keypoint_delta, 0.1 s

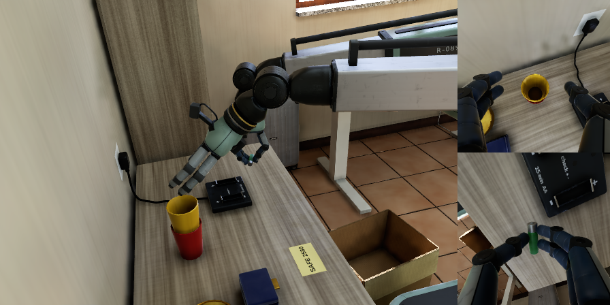R 11 549 911, -2 100 0, -98 -1 18, 9, tips 0 -14 145, 12 12 146, -12 12 146. L -121 394 620, -71 69 8, 16 6 98, 89, tips 0 54 146, 12 -52 147, -12 -53 147. Camera 621, -5 50 87, 100 9 0

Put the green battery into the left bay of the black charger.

R476499454487500492512501505t500509497i500494498m500495498 L500500500501500505500500496t500500500i500500500m500500500
